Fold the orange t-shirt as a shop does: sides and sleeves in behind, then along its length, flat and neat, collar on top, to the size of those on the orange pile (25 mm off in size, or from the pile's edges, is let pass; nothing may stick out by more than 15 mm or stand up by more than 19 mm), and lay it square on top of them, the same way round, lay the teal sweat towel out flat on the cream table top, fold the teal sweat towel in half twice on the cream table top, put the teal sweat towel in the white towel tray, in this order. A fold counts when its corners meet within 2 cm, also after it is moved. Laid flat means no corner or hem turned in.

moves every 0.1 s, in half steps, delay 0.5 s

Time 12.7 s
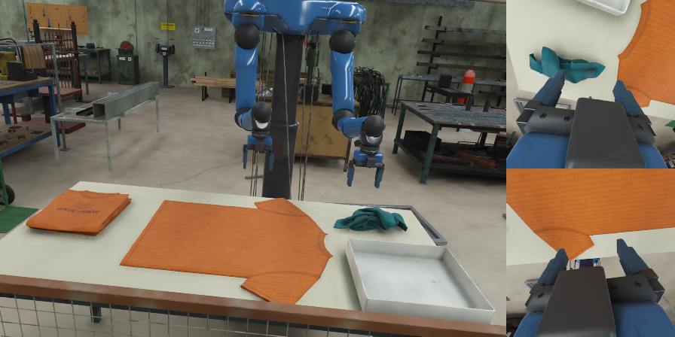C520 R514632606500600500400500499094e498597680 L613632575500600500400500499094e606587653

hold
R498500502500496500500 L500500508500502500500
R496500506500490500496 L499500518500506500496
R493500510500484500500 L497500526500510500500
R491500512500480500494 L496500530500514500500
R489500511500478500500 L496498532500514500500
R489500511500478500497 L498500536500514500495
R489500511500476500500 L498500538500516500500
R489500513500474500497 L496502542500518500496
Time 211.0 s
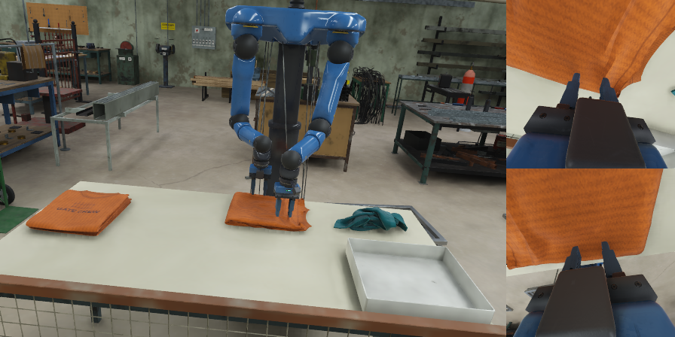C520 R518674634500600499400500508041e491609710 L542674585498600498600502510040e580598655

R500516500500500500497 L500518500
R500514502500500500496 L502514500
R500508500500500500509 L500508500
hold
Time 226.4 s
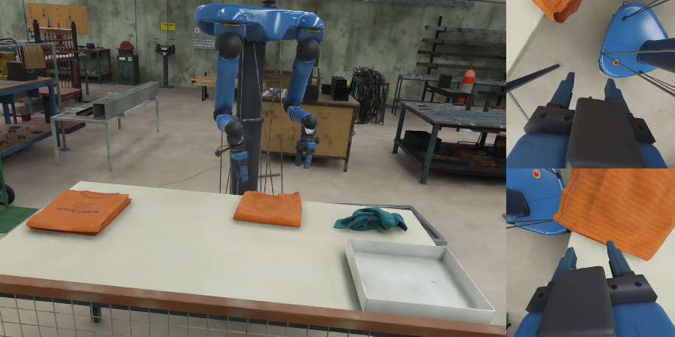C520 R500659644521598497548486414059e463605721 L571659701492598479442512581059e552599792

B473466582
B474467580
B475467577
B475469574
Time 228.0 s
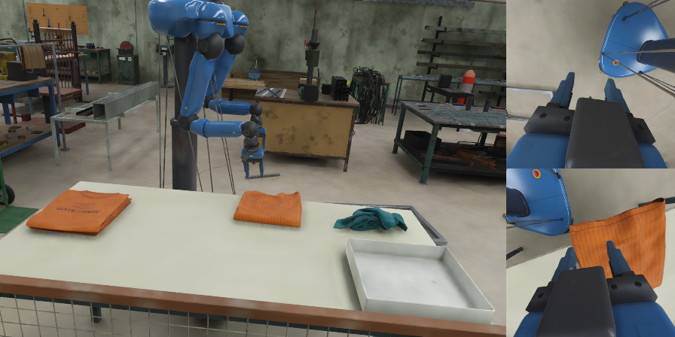C520 R514659656516598514598486483059e431605678 L515659747511598481401512507059e434599792

B498498504
hold
hold
hold
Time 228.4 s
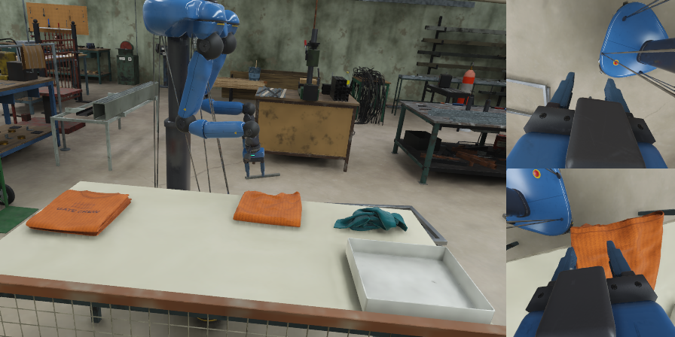C520 R514659658515598516599486491059e430605673 L507659749513598482401512498059e425599787

hold
hold
hold
hold
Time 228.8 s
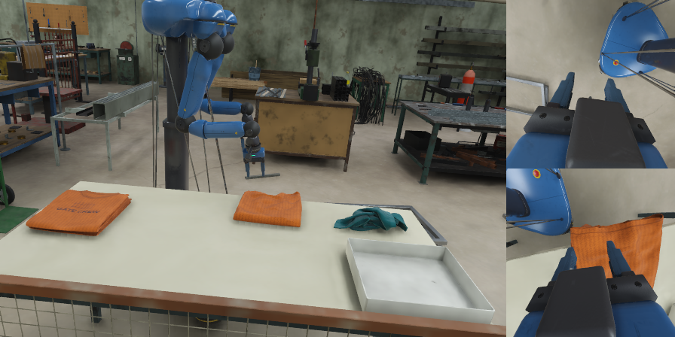C520 R514659658515598516599486492059e430605673 L506659749513598482401512497059e424599786

hold
hold
hold
hold
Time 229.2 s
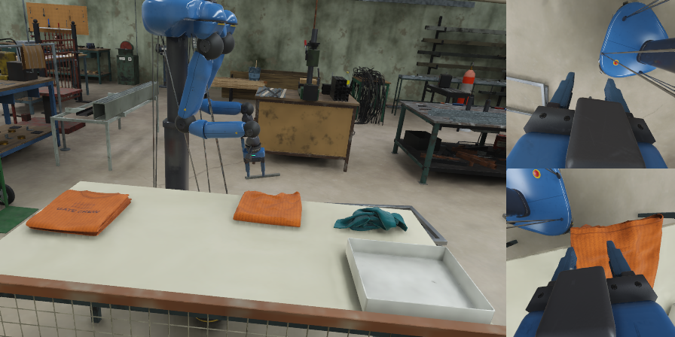C520 R514659658515598516599486492059e430605673 L506659749513598482401512497059e424599786

hold
E498500
E481502
E452505
E421509
E399511
E396512
E413510
E445506
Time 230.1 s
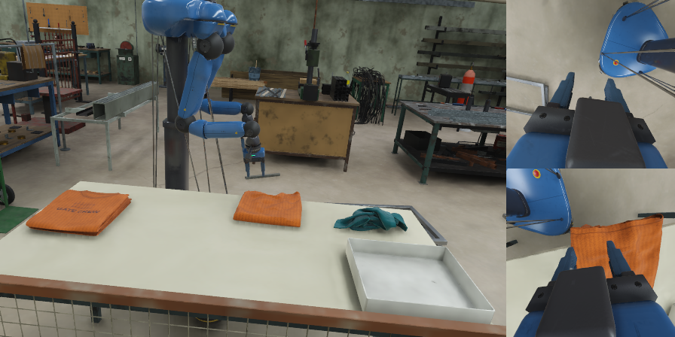C520 R514659658515598516599486492059e430605673 L506659749513598482401512497059e424599786

hold
hold
hold
hold
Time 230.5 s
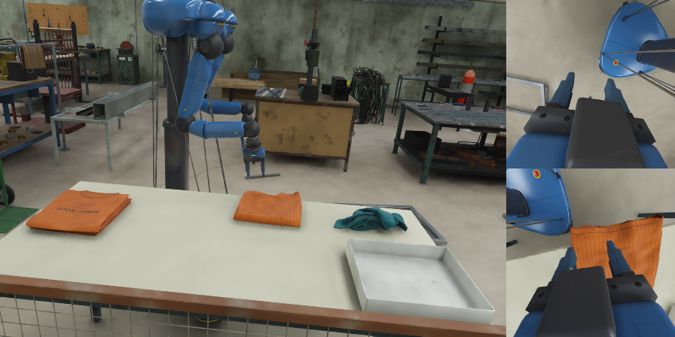C520 R514659658515598516599486492059e430605673 L506659749513598482401512497059e424599786

hold
hold
R518500502497496502503 L506502498496496505503
R537502504493490507504 L513506498494494509500
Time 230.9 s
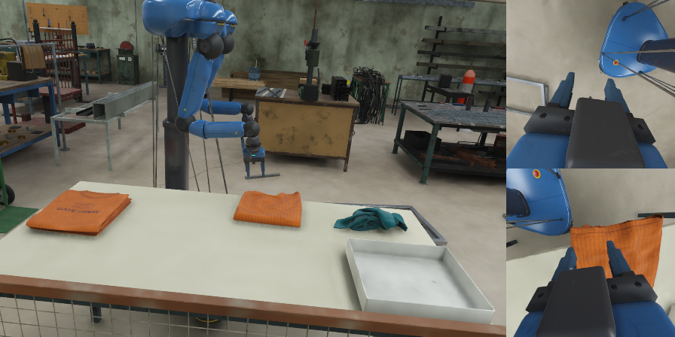C520 R514659658515598516599486492059e430605673 L506659749513598482401512497059e424599786

R547502504491488509500 L519506499492492510500
R551502503490486510505 L519506496490492514500
R555502505490484510500 L519508496489490515500
R557500509490484510503 L519508496489490515504
R559500507488484511500 L517506496489490515500
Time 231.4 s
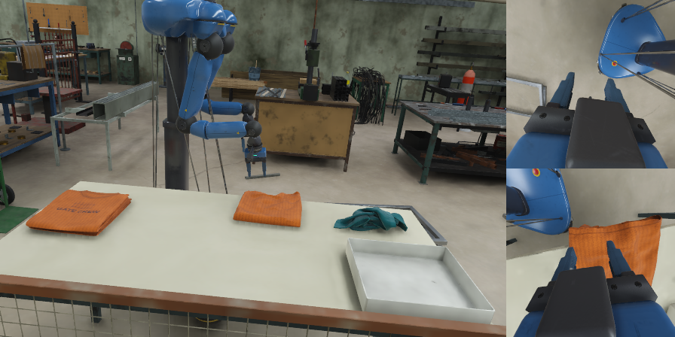C520 R517659659513598514599488495059e431606672 L507660749511597480401510495059e424600785

R563500507486482512500 L518506495487488516500
R563500507486482512500 L520508493488486518500
R563500507485480513505 L520508491487486519504
R563500507485478513500 L518506490485486520500
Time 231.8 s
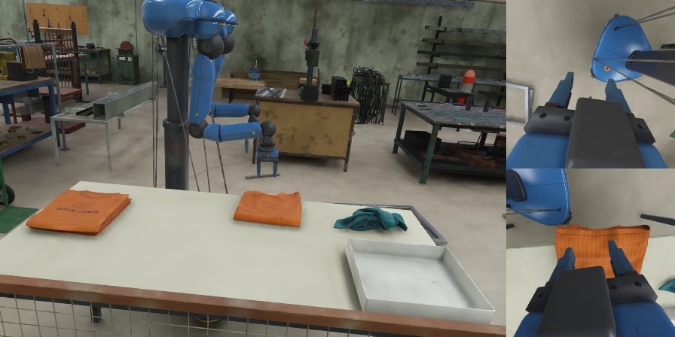C520 R530660660503600507600496508068e449609665 L512662748501596472401497487066e432604777

R559500507485478513503 L516504488485486520500
R553500506483478514500 L515504487485486520500
R546498507483478514503 L514504485483486521505
R537498508483478514500 L511502485484484523500
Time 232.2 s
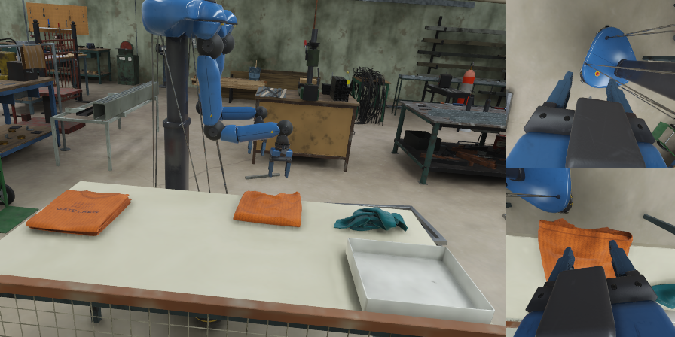C520 R542660661494600497598506520073e464609664 L515663747493593464404484479070e439606774

R527496508482476515500 L511500485484484523500
R516496508482476515500 L509500481482484523500
R509496509482476515503 L506500481482484523505
R503496508482474515500 L503498480483484524500
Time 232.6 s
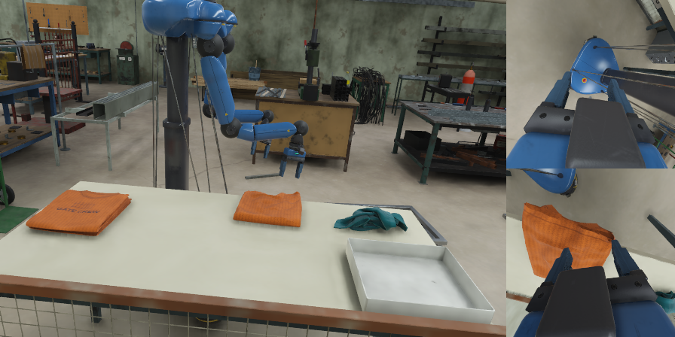C520 R556661663484597481590522536079e486605667 L519665743481585450411464471075e451609772

R502496506482474515500 L502496479483482524500
R502494506482476515500 L500496476483482524500
R503494508483476517500 L499494471482484523503
R504494509483476517500 L498494462482484523500
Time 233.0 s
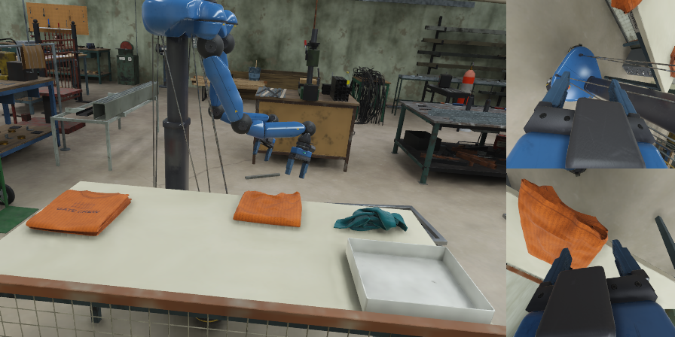C520 R561660665477591464579539548082e495600672 L522665739474573437424445467080e458609772

R503494508482476515503 L494494453484484523500
R503492508483476514500 L493492444484484523500
R503492508484476516504 L491490435483484521500
R503492508483478514500 L489490429482484520500
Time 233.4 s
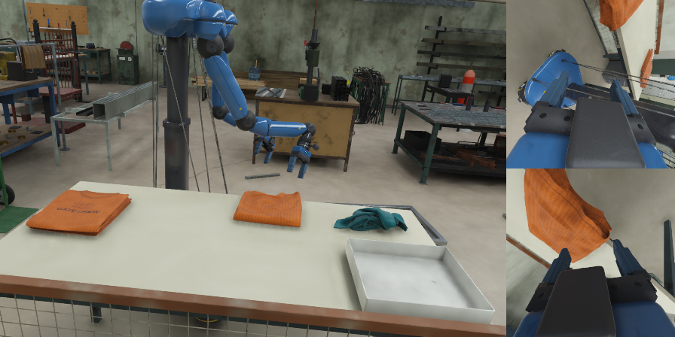C520 R561659666475583449565553554082e499598675 L522664735471561426438429466083e461609772

R503492508483478514505 L488492428483486521504
R503492508485478513500 L487492426485486520500
R503494508486480512500 L489490425485486518505
R502494506486482512500 L486490424485486518500
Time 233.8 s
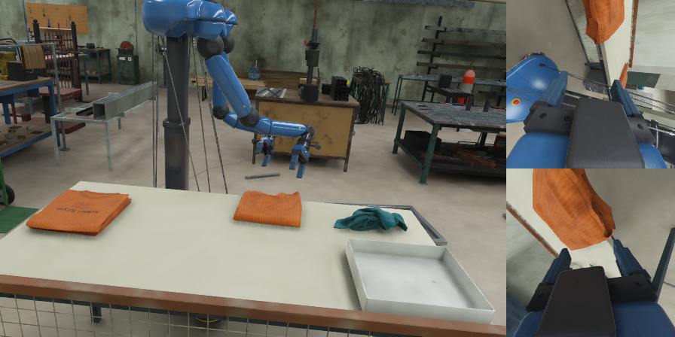C520 R562657668477570433545569557082e503595681 L521662722471544415458414470083e462609772

R503492508486482512500 L484492425487488516500
R503492508488482511500 L484492428489488515500
R502492506488484511503 L486490432489488515500
R502494506490486510500 L485490437488490514500
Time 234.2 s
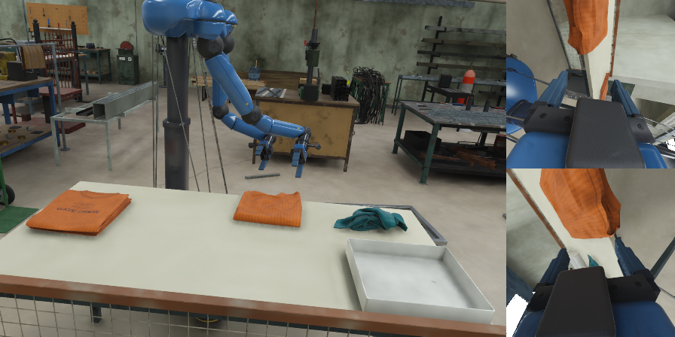C520 R563656670481560423530579554087e504593685 L518661707475531408473407476083e462609772

R502494506490486510500 L485492440489490512500
R502494506491488509500 L488494445491492511503
R501494504493490507500 L488494452494492509500
R500496503495494503500 L492496471496496505500
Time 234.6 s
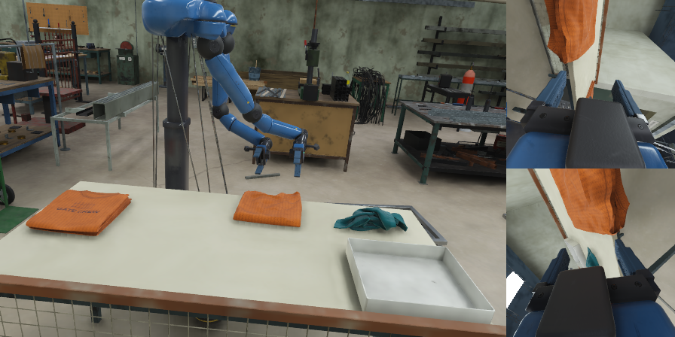C520 R563654671488550414514587548087e506591689 L515659689481518403489402484088e462609773

hold
R500500500 L500498500
R500500500500500500500
R500500500
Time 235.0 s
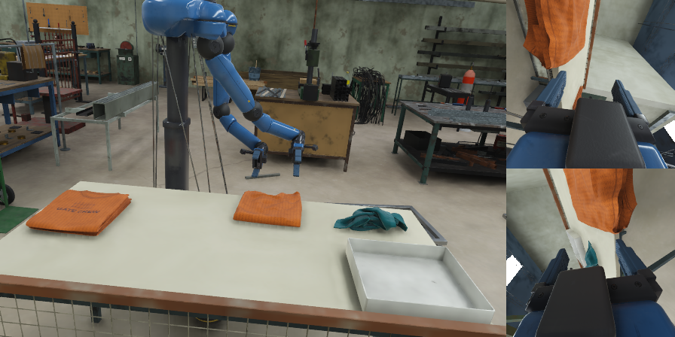C520 R564653673493543410504590543090e506590691 L512657677486510401499400491091e463609772

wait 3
R500508500e500508500 L500508500e498508501
R500520500e500522500 L500522500e498522501
R500534500e500536500 L500534500e498536501
R500546500e505536504 L500544500e502542499
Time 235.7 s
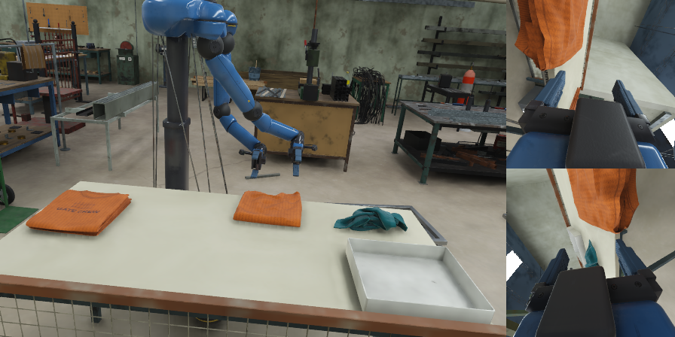C520 R564653673494542410503591542090e506590692 L512657676486509401499400491091e464609772

R500552500e512532506 L500552500e505542497
R501550502e509532506 L500550500e503540498
R501542502e503540500 L500542500e500542500
R500540500e499542498 L500540500e498542501
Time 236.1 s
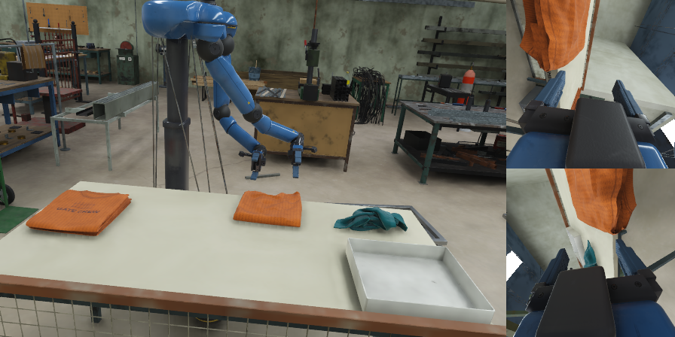C520 R564658673494542410503591542090e506594692 L512662676486509401499400491091e464614772

R499538498e496544498 L500538500e497542502
R499540498e499542498 L500540500e498540501
R500540500e500540500 L500540500e498540501
R500538500e497542500 L500538500e497542502
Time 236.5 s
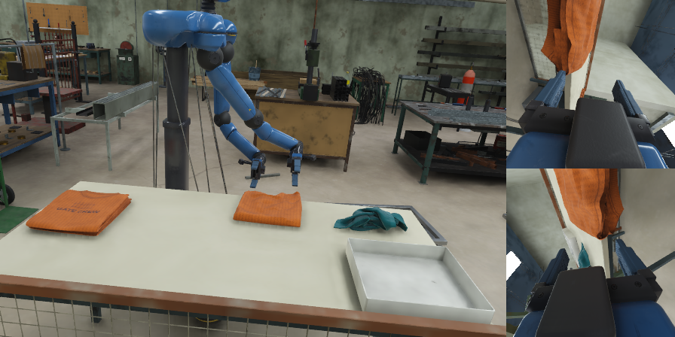C520 R564669673494542410503591542090e508602693 L512672676486508401499400492091e465623771

R500530500e489550495 L500530500e493542505
R500518500e488540494 L500518500e492530506
R500504500e495516496
hold
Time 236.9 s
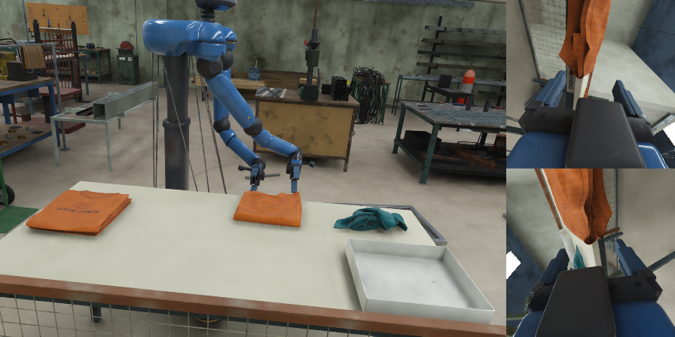C520 R564677673494542410503591542090e507609693 L512680676486509401499400491091e465630771

hold
hold
hold
hold
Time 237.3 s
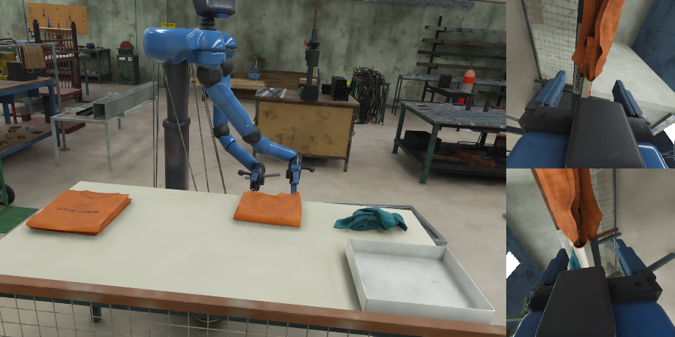C520 R564682673494542410503591542090e506619692 L512686676486509401500400491091e464639772

hold
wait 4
R498500494497500500500 L497498495500498500500
R496500488496500501500 L495498489
R494502485494500502500 L495498486502496499500
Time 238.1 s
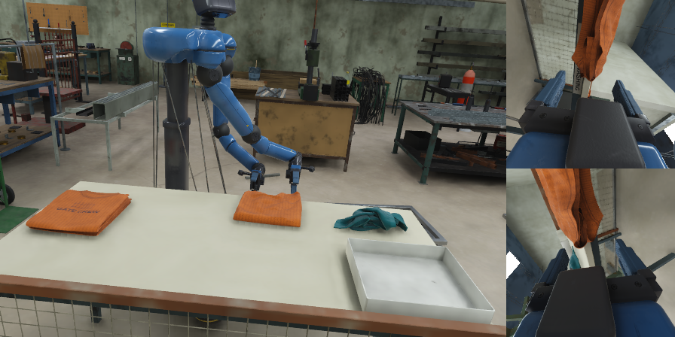C520 R564682673494542410503591542090e506619692 L512686676486509401499400491091e464638772

R495502482491500501500 L497496482
R496502481490500500500 L495496482502496499500
R497502478491500501503 L495498479502494499503
R496502476491500501500 L495500479
R494502475490500500500 L496498476500496500500
R495502472493502500500 L497500475
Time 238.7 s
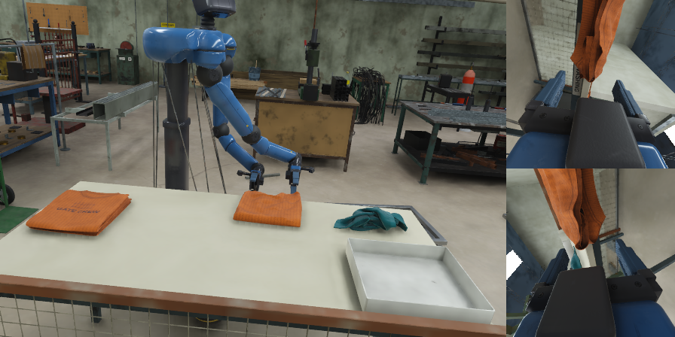C520 R563682670494539408502592539090e506618691 L511685674488509401499400491091e463638772

R496504471 L497500475
R496506471498500501500 L497500475
R496508471 L496500473
R496508471 L496500473
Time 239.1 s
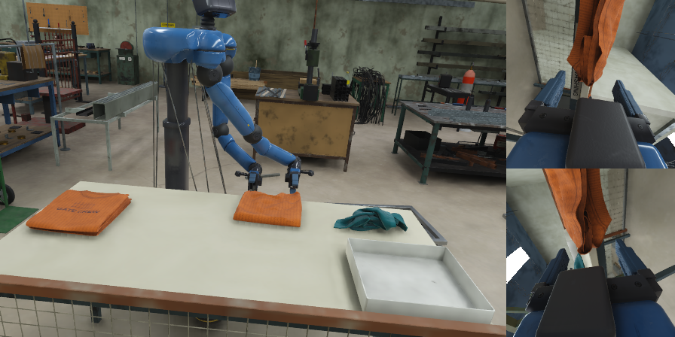C520 R562683666493533406502595533090e508618691 L510685670491510401499401490091e463638772

R498506472 L498502477
R499506474 L498502477
R497506475 L499502478
R498506477 L499502481
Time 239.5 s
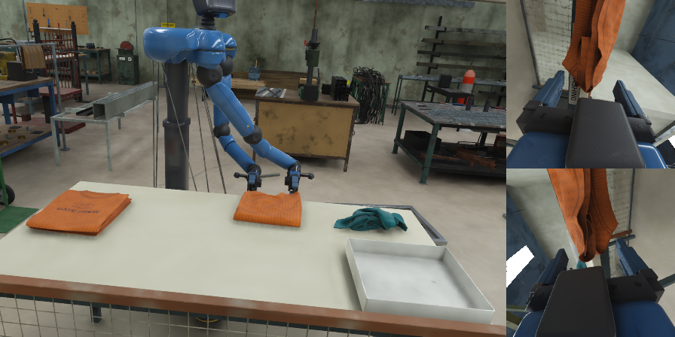C520 R561684658493529405502596529093e507620687 L509685663492510401499401490094e466638770

R499506478 L497502482
R500506483 L500502483
R500504486 L501500487
R499502491 L500500493
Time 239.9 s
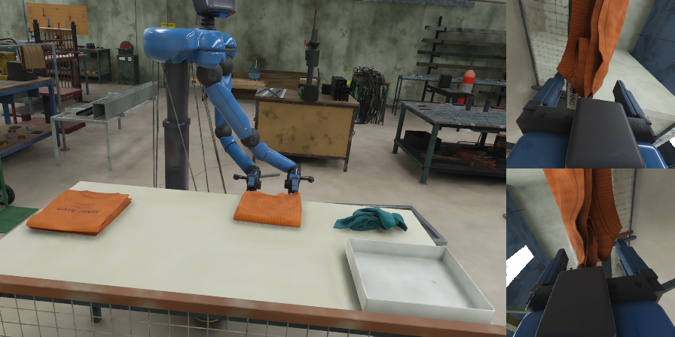C520 R561685652493529405502596529093e504622684 L509685658493510401499401490094e468638767

L499500498
R500500500
hold
hold
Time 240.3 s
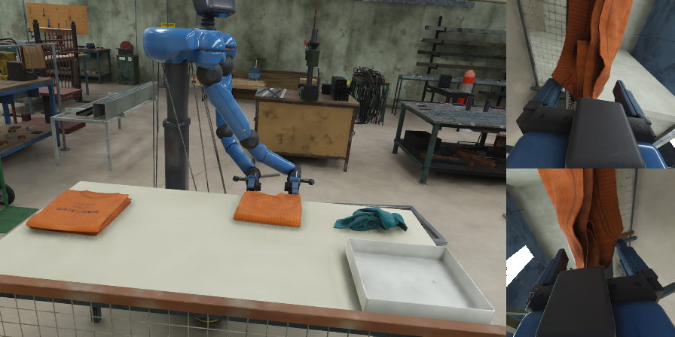C520 R561687648493529405502596529093e504623682 L509686654493510401499401490094e470638764

hold
R500492503500500500496 L501492502500500500496
R499486506500500500486 L500484503500500500486
R499484508 L501484504
R500484510500500500472 L499486506500500500472
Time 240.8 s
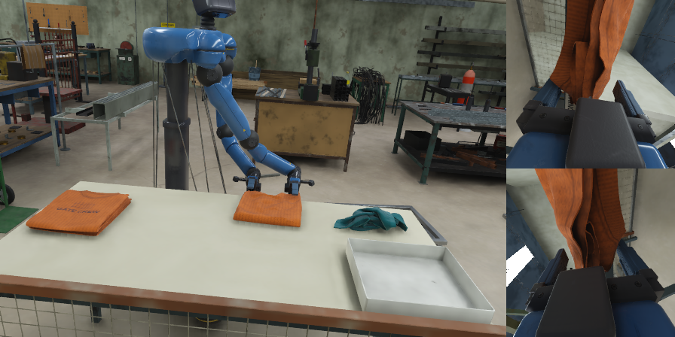C520 R561687647493529405502596529093e504623681 L509686653492510401499401490094e470638764

R501486512 L500486507
R501488512500500500470 L501488509500500500473
R501490512 L500490510
R501492512 L499492508
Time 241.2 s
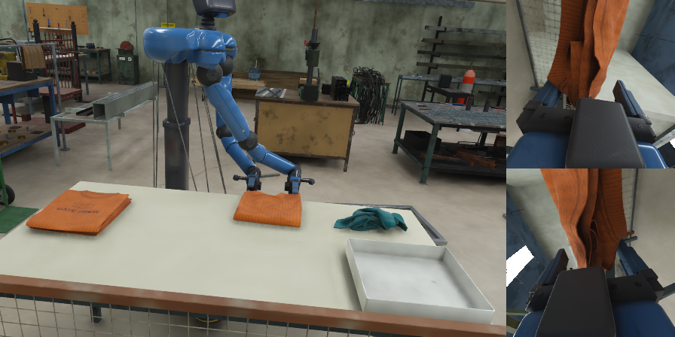C520 R560685648493529405502596529093e502625681 L509684654492510401499401490092e469638765

L501496504
hold
hold
hold
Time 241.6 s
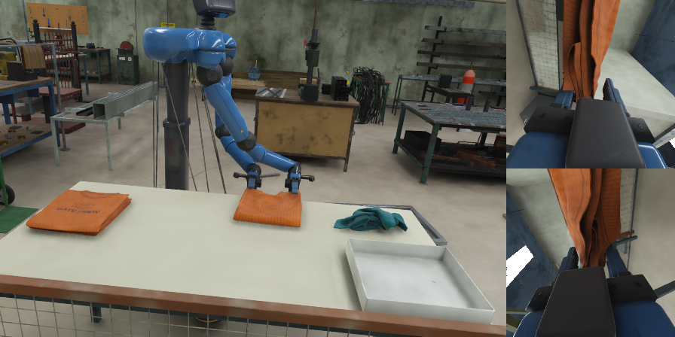C520 R561682651493529405502596529049e500625682 L509681656492510401499401490050e467638768

hold
hold
hold
R501496504500500500493 L500498503500500500493
R500494507 L499498506
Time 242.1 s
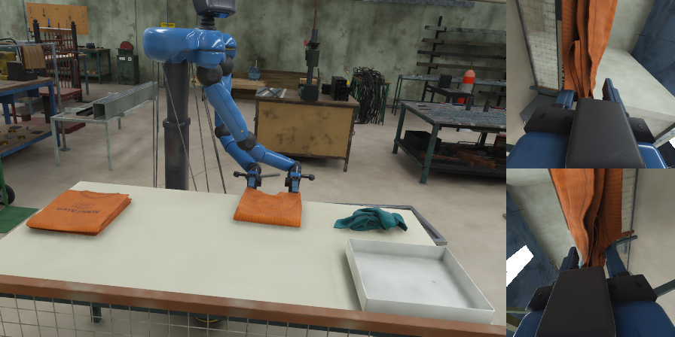C520 R561682652493529405502596529049e500625682 L509681656492510401499401490050e467638768

L501500504
R500502503 L500502503
R501506504 L498506501500500500493
R501506504500500500493 L500508500
R500506503 L500506500500500500493
R500504503500500500493 L501506502
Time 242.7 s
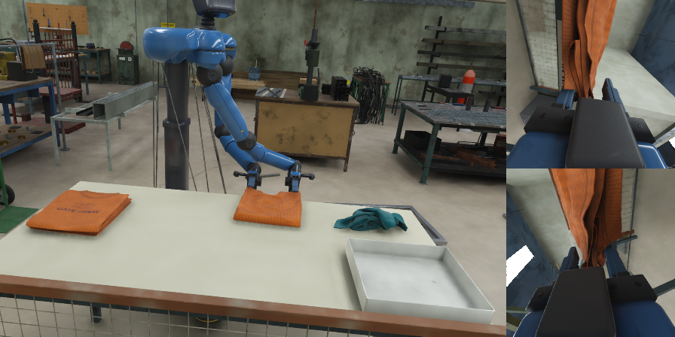C520 R561681653493529405502596529049e500625682 L509680657492510401499401490043e466638769

R500502500 L500504500500500500493
R500500500500500500493 L500500500
L500498500500500500493
R500500500500500500493
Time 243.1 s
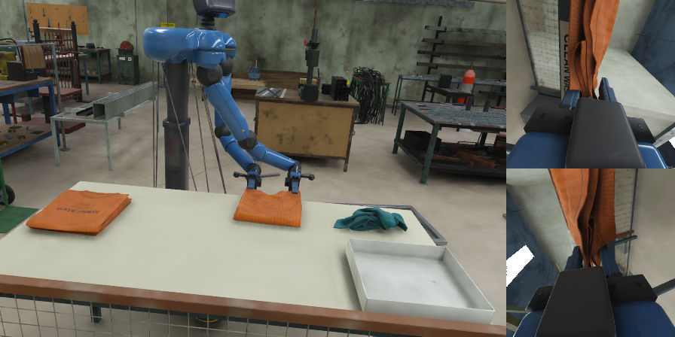C520 R561682653493529405501596529035e502624683 L509682657492510401499401490029e467638768

L500500500500500500494
R500500500500500500494
L500500500500500500496
R500500500500500500496
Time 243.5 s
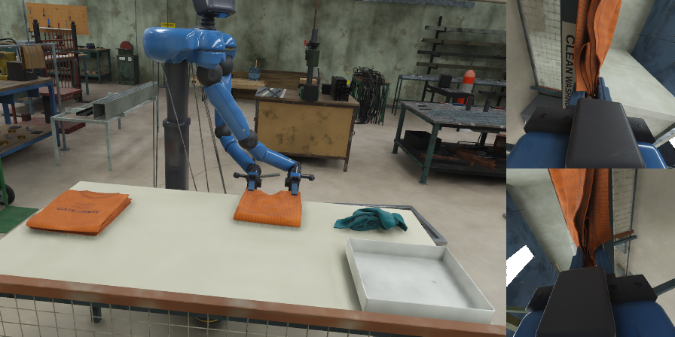C520 R561683653493529405501596529022e502623683 L509682657492510401499401490016e467638768

L500500500500500500496
hold
hold
R500500500500500500497 L500498500
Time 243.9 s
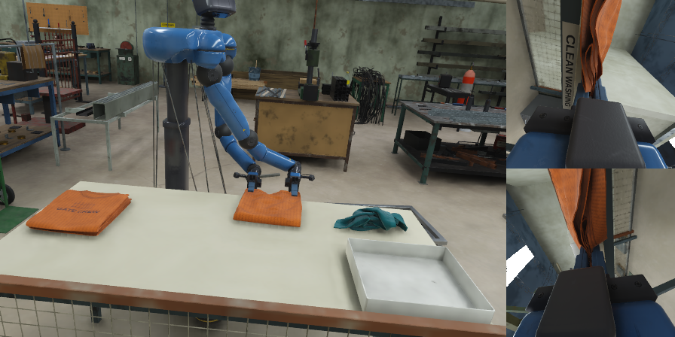C520 R561683653493529405502596529010e503623684 L509682657492510401499401490010e467638768

R500494500e497496500 L500492500e497494502
R500482500502500499497e496484498 L500482500e498482501
R498470501502500499497e497470500 L499470498e498468501
R498458501500500500497e497462500 L497458500e498460501
R498450501e493464497 L498450501e496460505
R500450500e492466496 L500450500e496460505
